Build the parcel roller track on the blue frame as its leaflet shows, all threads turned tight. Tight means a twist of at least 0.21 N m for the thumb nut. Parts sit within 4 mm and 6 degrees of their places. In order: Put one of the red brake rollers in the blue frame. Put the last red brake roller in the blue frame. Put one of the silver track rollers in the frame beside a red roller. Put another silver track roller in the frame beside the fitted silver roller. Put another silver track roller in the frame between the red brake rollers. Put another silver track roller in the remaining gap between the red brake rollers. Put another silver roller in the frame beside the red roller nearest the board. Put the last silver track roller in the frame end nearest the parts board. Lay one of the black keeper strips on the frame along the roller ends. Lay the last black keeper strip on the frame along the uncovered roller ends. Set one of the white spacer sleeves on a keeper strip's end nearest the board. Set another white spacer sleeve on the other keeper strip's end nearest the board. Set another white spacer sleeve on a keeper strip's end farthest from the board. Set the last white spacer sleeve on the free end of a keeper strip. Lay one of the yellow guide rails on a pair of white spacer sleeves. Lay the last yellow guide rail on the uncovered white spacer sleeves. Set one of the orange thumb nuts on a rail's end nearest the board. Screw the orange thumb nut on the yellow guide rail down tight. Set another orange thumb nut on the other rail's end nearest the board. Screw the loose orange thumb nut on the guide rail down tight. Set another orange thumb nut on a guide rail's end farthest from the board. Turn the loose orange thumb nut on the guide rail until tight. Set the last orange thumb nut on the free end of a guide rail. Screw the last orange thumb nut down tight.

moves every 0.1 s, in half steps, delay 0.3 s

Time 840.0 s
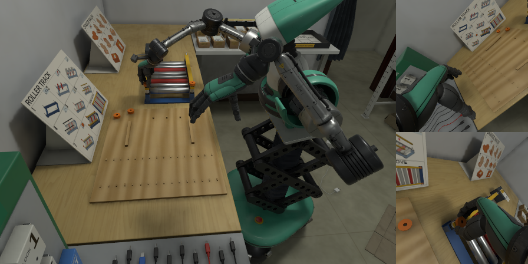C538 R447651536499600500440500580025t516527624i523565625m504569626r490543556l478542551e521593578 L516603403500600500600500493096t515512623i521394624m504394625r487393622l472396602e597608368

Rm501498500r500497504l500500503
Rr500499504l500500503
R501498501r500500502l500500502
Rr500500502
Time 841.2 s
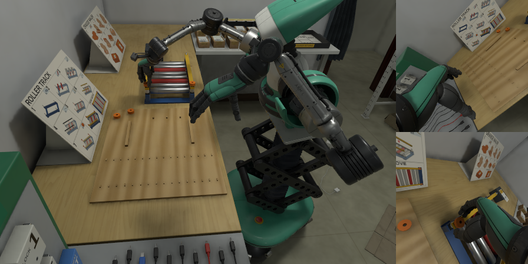C538 R447648536499600500440500580039t515520624i523573625m506574625r490540566l479539559e521592578 L516603403500600500600500493096t515512623i521394624m504394625r487393622l472396602e597608368

R500464500
R500482500
hold
hold
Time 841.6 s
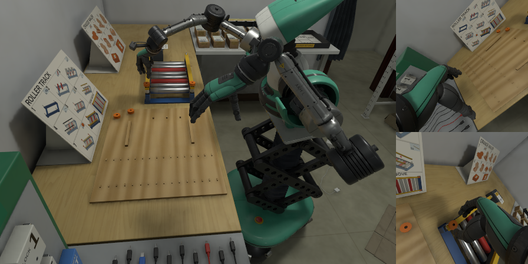C538 R447637536499600500440500580039t515520624i523573625m506574625r490540566l479539559e523588577 L516603403500600500600500493096t515512623i521394624m504394625r487393622l472396602e597608368

hold
R501498501 B503495506
B510483518
B518469533
B523460542
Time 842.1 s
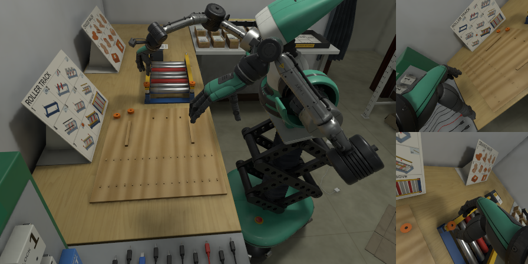C538 R447635536499600500440500580039t515520624i523573625m506574625r490540566l479539559e523587577 L516603403500600500600500493096t515512623i521394624m504394625r487393622l472396602e597608368

B524459544
B521464538
B515475527
B507489512
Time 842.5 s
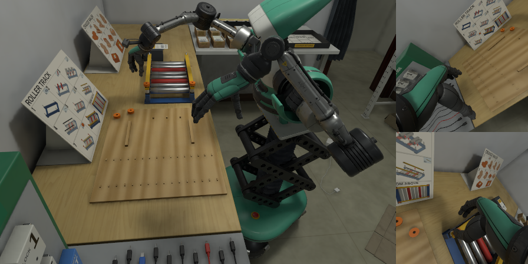C538 R437635532499600500434499575039t515520624i523573625m506574625r490540566l479539559e509587580 L517603405500600500600500502096t515512623i521394624m504394625r487393622l472396602e601608378

hold
hold
hold
hold
